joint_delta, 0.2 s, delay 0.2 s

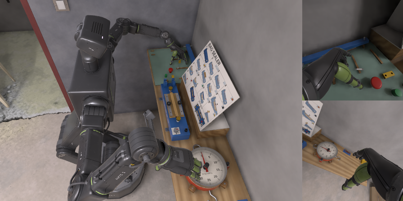R joints -9 98 62 94 97 -105 12, 343 -477 428, 0 0 -100, 100 0 0, 96, tips 15 -12 123, 21 106 124, 4 106 125, -13 107 122, -28 104 102. L joints 58 75 -74 75 123 -39 -10, 517 435 37, 1 -50 -87, -100 -3 1, 70, tips 15 11 124, 15 -105 124, 7 -44 74, -10 -40 66, -21 -39 59. Torso joints 431. Base. Camera 233 -730 1095, 5 62 -79, 100 -5 3

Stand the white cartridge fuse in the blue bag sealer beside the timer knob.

L512502489517457508526489t500490501i499510501m500501499r500500500l501499501
